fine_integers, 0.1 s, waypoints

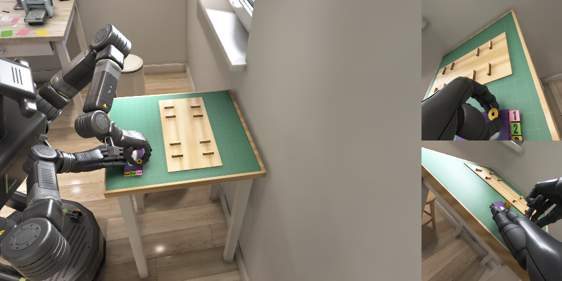R 356 100 760, 9 24 -97, 72 65 23, 30, tips 55 104 75, 27 143 97, 4 153 102, -18 145 97, -40 123 85. L 491 121 811, 0 0 -100, -74 -67 0, 13, tips 16 -34 123, 23 -61 124, 6 -63 124, -9 -40 59, -21 -40 53. Base. Camera 796 -489 1563, -8 71 -70, 98 17 6
35644,9998,75952,-12403,-28460,-4053,2977,5537,10366,7467,2694,14335,9698,420,15350,10186,-1792,14481,9725,-3961,12305,8482,49091,12119,81092,28654,-12770,-10,1297,1580,-3415,12286,2305,-6150,12444,595,-6275,12441,-949,-4026,5876,-2107,-3956,5319,0,0,0

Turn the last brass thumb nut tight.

35427,9785,75002,-12557,-28186,-3198,1481,5548,10360,7470,2705,14310,9706,422,14017,11481,-1948,13680,10522,-3987,12261,8516,49203,12165,81067,23038,-21313,10,0,1678,-5451,11538,2203,-5152,12137,588,-5273,12028,-1002,-4164,5653,-2104,-4049,5148,-6,36,-2
